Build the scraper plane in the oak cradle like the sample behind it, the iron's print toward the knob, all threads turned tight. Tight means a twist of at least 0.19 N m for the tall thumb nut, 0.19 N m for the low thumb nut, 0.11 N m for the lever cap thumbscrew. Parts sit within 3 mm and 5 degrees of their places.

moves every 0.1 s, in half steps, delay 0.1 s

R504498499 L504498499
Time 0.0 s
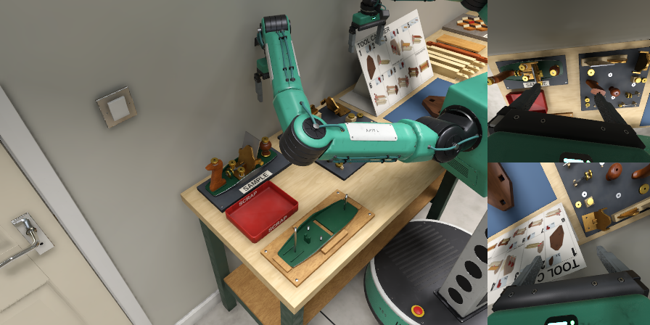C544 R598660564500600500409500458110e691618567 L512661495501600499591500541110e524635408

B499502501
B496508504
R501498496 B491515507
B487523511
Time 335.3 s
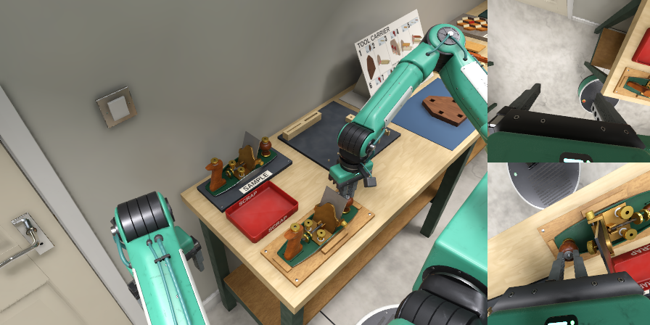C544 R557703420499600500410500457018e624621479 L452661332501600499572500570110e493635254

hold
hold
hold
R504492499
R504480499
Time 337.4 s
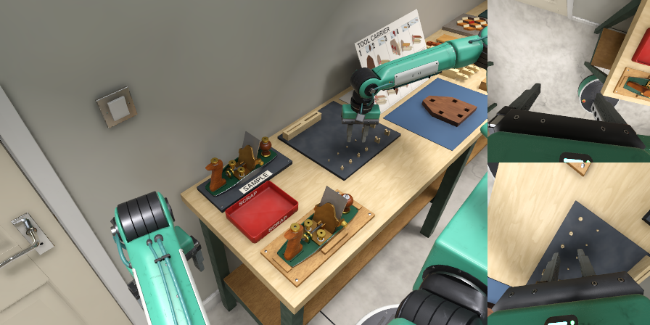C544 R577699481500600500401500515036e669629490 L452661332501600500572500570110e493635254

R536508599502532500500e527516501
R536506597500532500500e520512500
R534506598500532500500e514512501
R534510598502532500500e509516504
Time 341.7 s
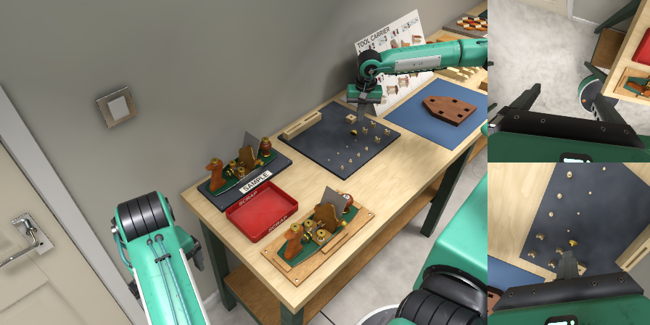C544 R584700503500600501400500502000e677634491 L453661332501600499572500570110e493635254

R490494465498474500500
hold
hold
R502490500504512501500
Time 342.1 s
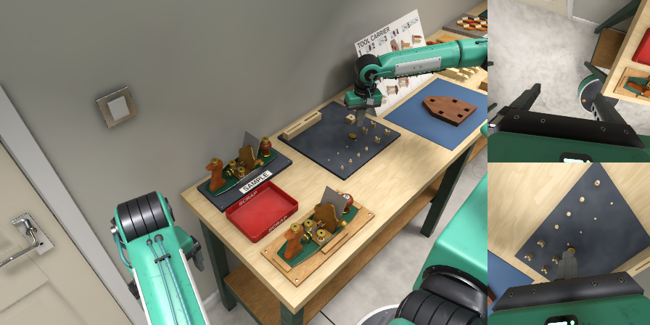C544 R583699499500600501400500490000e676634491 L453661332501600499572500570110e493635254

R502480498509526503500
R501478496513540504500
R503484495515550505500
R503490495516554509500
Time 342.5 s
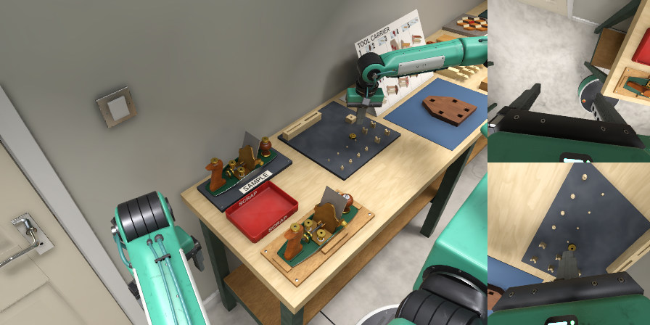C544 R583696498498599510402496518000e677631490 L453661332501600499572500570110e493635254

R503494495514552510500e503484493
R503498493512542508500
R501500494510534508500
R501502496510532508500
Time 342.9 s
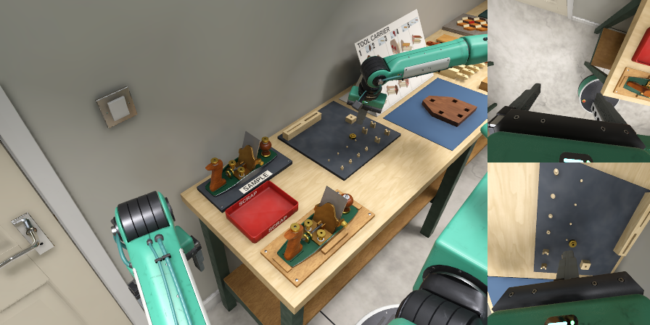C544 R583695497496598520413487548000e678628489 L453661332501600499572500570110e493635254

R503502495510536510500
R501506496513550516500
R502510498516560522500e497490496
R502512500517566527500e495490497
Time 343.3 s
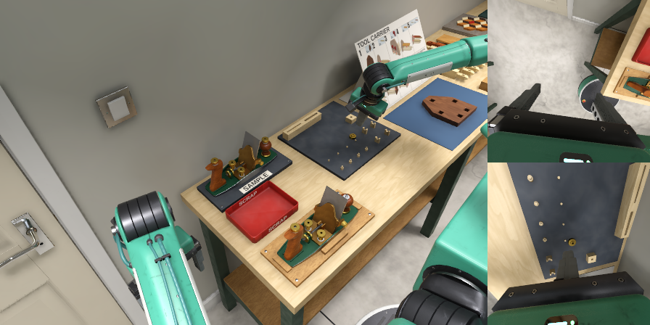C544 R583696497494595529433475570000e678628488 L453661332501600499572500570110e493635254

R502510500518568531538
R502512500518568533500e493512507
R502514502517566536500e492530514
R503514504515564538500e494530513
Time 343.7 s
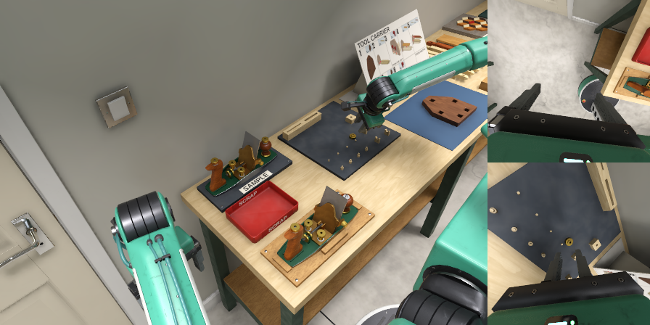C544 R582699497491589545482454587037e677628488 L453661331501600499572500570110e493635254

R503512504515562540500
R503510504516562544500
R502510502515560548500
R502512502515556550500
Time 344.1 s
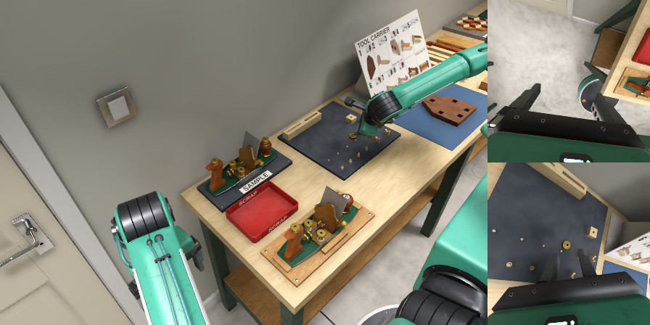C544 R582702497488579560538448577038e676633491 L453661332501600499572500570110e493635254

R501512504515554550500
R501512504514554554500e479524510
R503512504512552557500e481526509
R503510504512546555500e481534509
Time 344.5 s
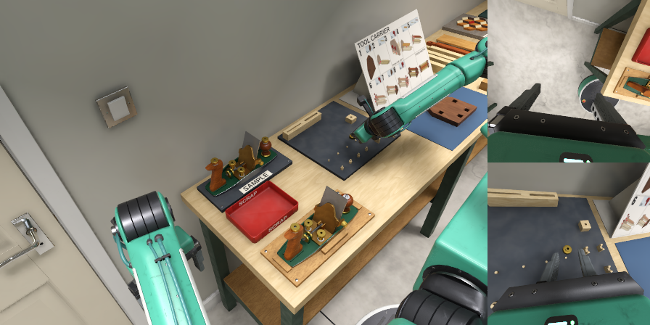C544 R582705498486567573582466547038e673639493 L452661332501600499572500570110e493635254

R503512504512540553500e483534509
R502518502510530543500
R502524502505520530500
R502522500503510516500
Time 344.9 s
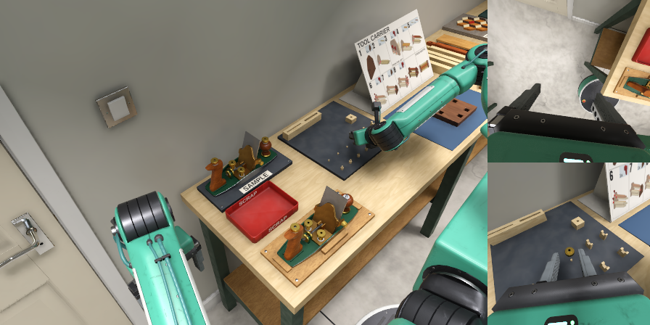C544 R582708499484557581598496522038e670646495 L453661332501600499572500570110e493635254

R504514499
R502506500
R502502500
hold
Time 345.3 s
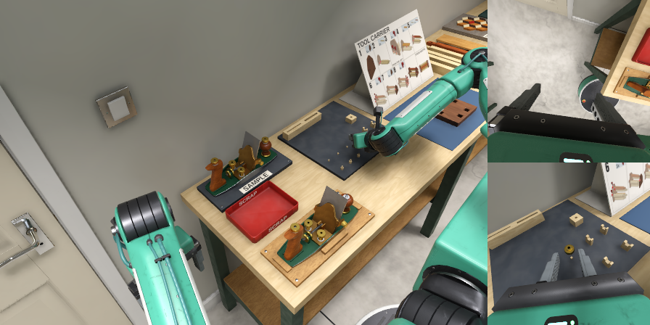C544 R582711499484555582598500519038e668649496 L453661332501600499572500570110e493635254

hold
R502506512500502500500
R500512522500502498500
R497518529
R497518529
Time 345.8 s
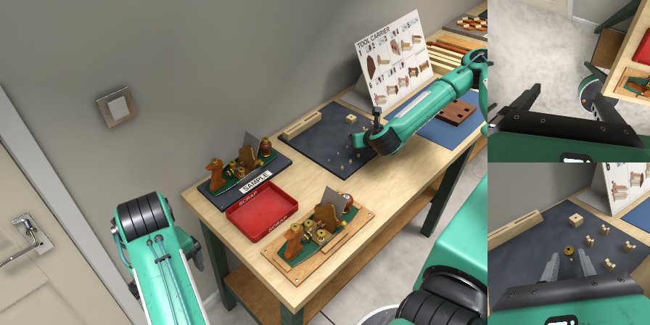C544 R582713502485556582598499518038e669650496 L453661332501600499572500570110e493635254

R498516525
R499510518
R501504508
R502500502
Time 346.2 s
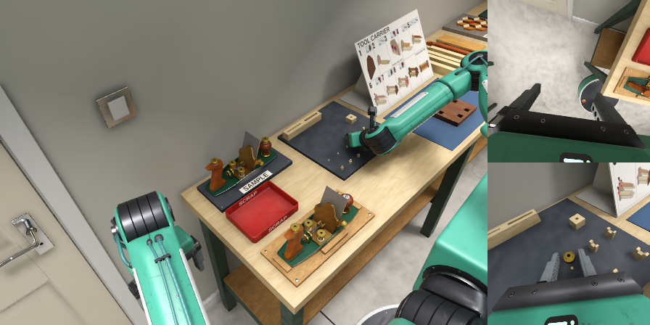C544 R581717507485556582598499518038e669651496 L453661332501600499572500570110e493635254

hold
R502498500500500502462
hold
R502500500500500500500
hold
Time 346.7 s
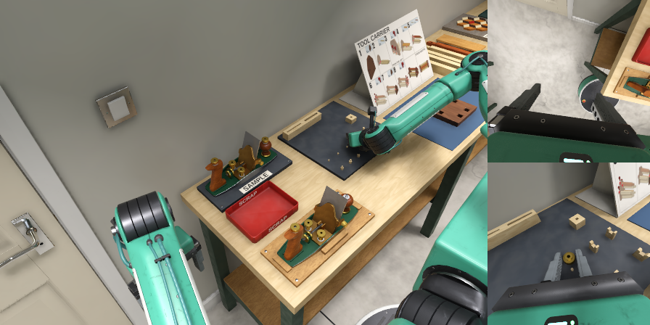C544 R581717507485555582598500518023e669652496 L453661332501600499572500570110e493635254

hold
hold
R502486500e498488498
R502474500496500499500
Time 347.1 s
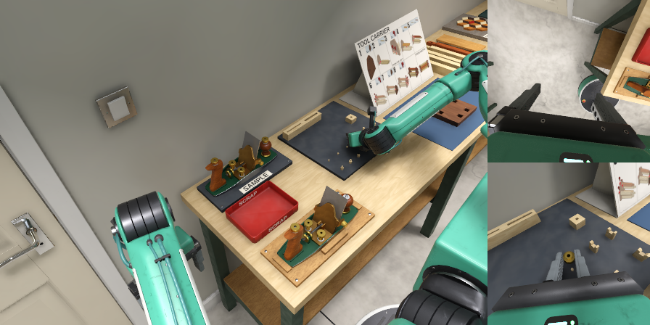C544 R581717507485556582598499518023e669652496 L453661332501600499572500570110e493635254

R500470498479500496500
R497474496458500493500
R493480497439500491500
R491488496431500488500
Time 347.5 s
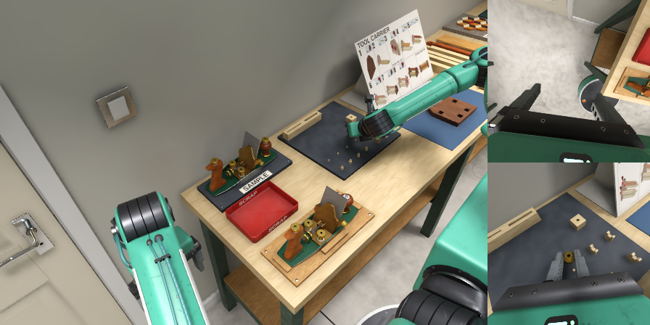C544 R580711507488573568598499518023e673647495 L453661331501600499572500570110e493635254

R489492494433500490500e498490498
R487494494439500491500e486494501
R491496496452500492500e480498502
R493498495460500495500e480506504
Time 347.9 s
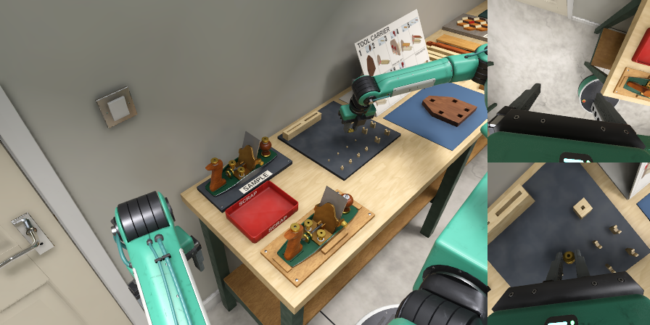C544 R577710506496597523598499519023e673645494 L452661332501600499572500570110e493636254

R495496495464500494500
R493496497462500493500
R489498498450500493500
R487498496439500491500
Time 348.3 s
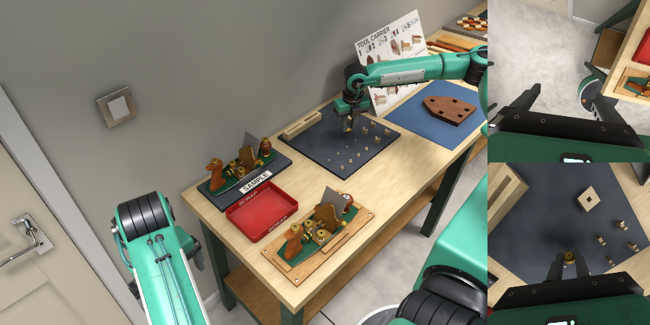C544 R575709505502600492598500519023e667648496 L453661331501600499572500570110e493635254

R487500496437500489500
R489502496441500490500
R495512497454500492500
R499520496471500495500
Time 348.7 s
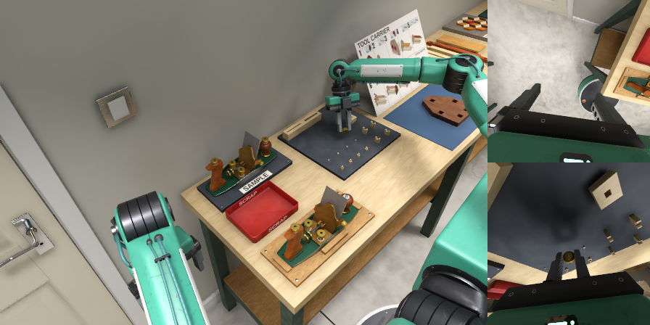C544 R573710505509588454598500519023e657653496 L452661332501600499572500570110e493635254

R502520498486500499500
R502516498496500499500
hold
hold
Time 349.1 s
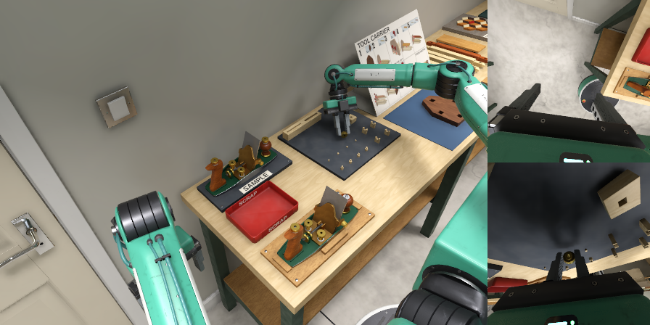C544 R572715504511583445598500519023e652658497 L453661332501600499572500570110e493636254

hold
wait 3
R502504502
R501508504502500500500
R500508502
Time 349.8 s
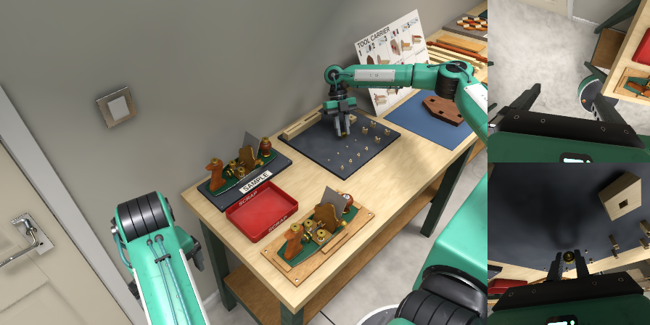C544 R572715505511583446598500519023e652658497 L453661332501600499572500570110e493636254

R500508500
R502508498
R503506495
R503502495
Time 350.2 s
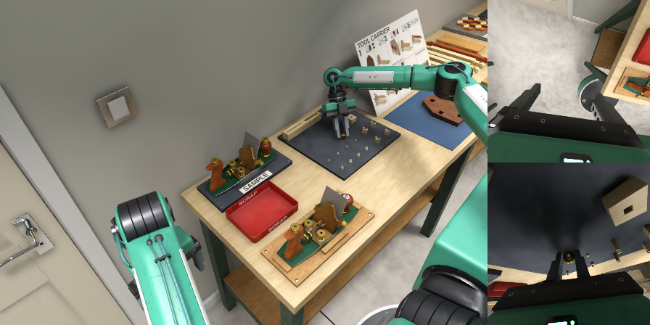C544 R572717505511584446598499519023e652659497 L453661332501600499572500570110e493636254

hold
hold
R504502497500500500513
hold
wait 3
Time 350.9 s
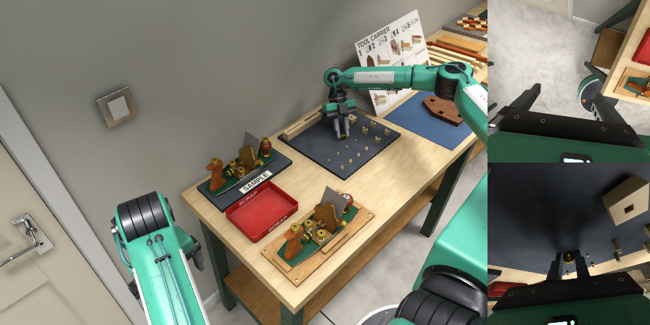C544 R572717504511584446598499519028e652659497 L453661332501600499572500570110e493636254

R502498500
hold
R501486506
R500478512502500502500
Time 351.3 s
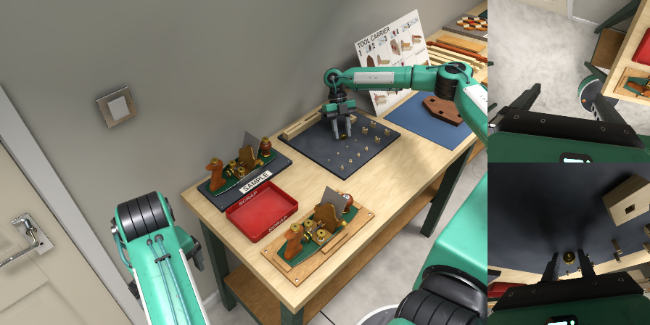C544 R572717505511584446598499519036e652659497 L453661332501600499572500570110e493636254

R500472512509500503500
R501470508519500503500
R502476500536500506500
R504486489548500510500
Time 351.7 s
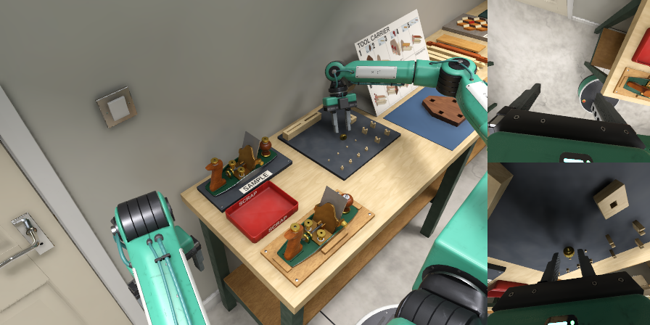C544 R572712507509589455598499518036e653656497 L452661332501600499572500570110e493636254

R503490485557500512500e550458495
R503490485559500512500
R504492487552500509500
R504494491544500508500
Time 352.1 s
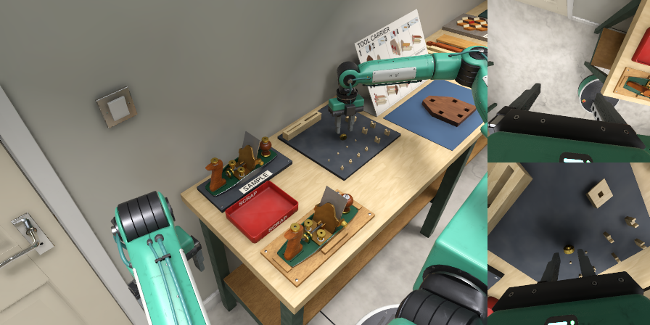C544 R572709504500600500598500519036e665646495 L453661331501600499572500570110e493635254

R503494491536500508500
R503496491532500507500
R504494491540500505500
R506492489550500507500
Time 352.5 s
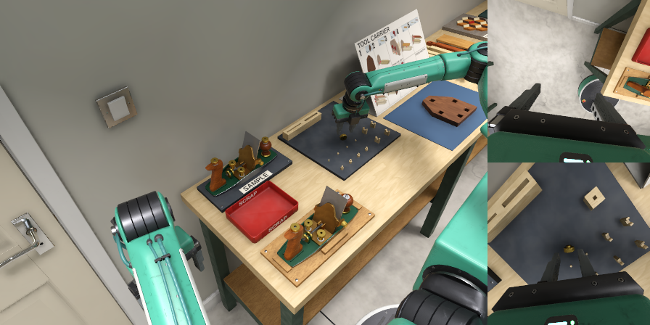C544 R572708502495596529598500519036e668643494 L453661332501600499572500570110e493635254

R505492483559500510500
R505490481563500513500e473482497
R505492483561500511500
R503496485552500509500
